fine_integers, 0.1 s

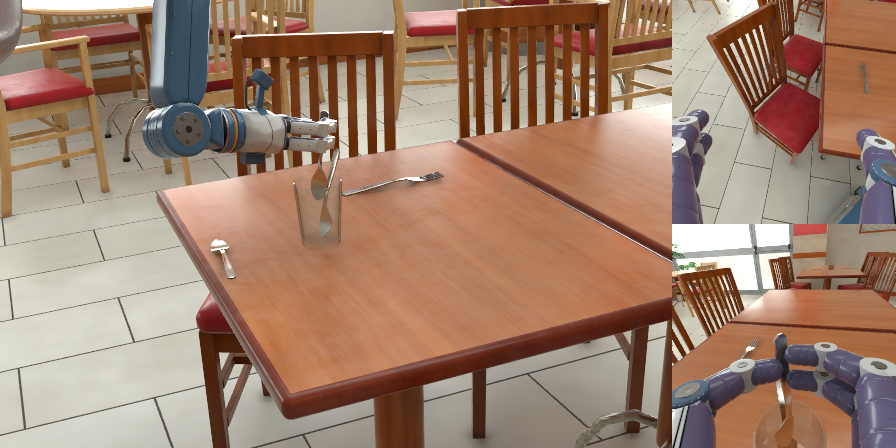R 511 -316 922, 84 -51 -20, -52 -85 0, 1, tips 0 -9 128, 12 9 131, -12 9 131. L 637 234 1113, 61 -45 -65, -61 -79 -1, 126, tips 0 75 145, 12 -74 147, -12 -74 147. Camera -619 -856 1289, 84 39 -38, 41 -91 -5
51119,-31560,92226,21153,-5960,17351,128,0,-941,12806,1152,897,13068,-1151,899,13055,63720,23374,111270,25013,-8548,11576,12610,0,7509,14547,1151,-7407,14654,-1151,-7407,14654

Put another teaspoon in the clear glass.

50977,-31453,89396,20980,-5908,17547,0,0,-14,12214,1151,-182,12423,-1151,-87,12498,63695,23361,111276,25011,-8544,11582,12610,0,7510,14546,1152,-7407,14654,-1151,-7407,14654
